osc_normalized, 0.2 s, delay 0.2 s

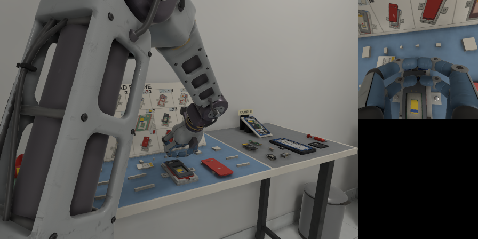R 904 110 50, 35 54 -76, 72 -67 -14, 0, tips 18 -8 130, 18 5 130, -18 10 131, -18 -11 131. Base. Camera 279 -164 323, 90 37 -23, 38 -92 0

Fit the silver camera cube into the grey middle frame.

[0.001, 0.002, -0.002, 0.000, 0.000, 0.000, 1.00, 0.000, 0.000, 0.000, 0.000, 0.000, 0.000, 0.000, 0.000, 0.000, 0.000, 0.000, 0.000, 0.000, 0.000, 0.000]
